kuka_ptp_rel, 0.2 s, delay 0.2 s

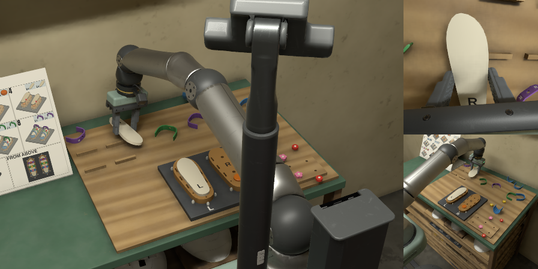R joints 1 69 19 42 -9 71 0, 746 115 44, -3 17 -98, -16 97 17, 49. Torso joints 541. Base. Camera -688 532 1141, 72 -33 -61, -42 -91 -1

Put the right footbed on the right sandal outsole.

PTP_REL {A1 2.09, A2 -3.60, A3 1.33, A4 7.28, A5 -2.29, A6 -1.60, A7 -10.22}
GRIP(47.6)
